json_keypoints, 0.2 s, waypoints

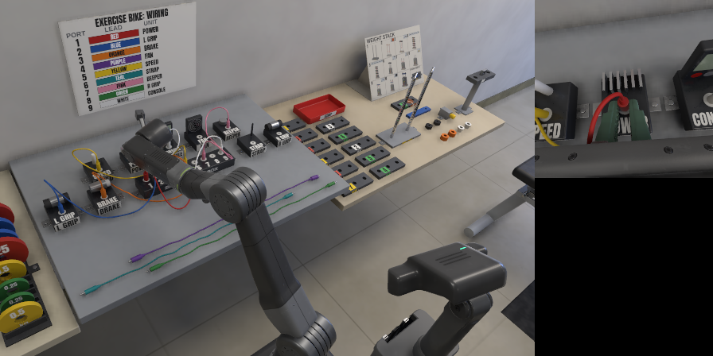R 822 103 57, 65 3 -76, -1 -100 -4, 13. Base. Camera -215 483 974, 54 -50 -68, -60 -79 12
{"arm": {"points": [743.4, 99.5, 148.2, 821.8, 119.0, 58.0, 821.5, 86.3, 56.7]}, "base": [0.0, 0.0, 0.000]}

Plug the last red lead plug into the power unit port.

{"arm": {"points": [744.0, 98.9, 138.7, 821.1, 112.2, 47.2, 821.1, 92.3, 46.5]}, "base": [-0.1, 0.0, 0.000]}
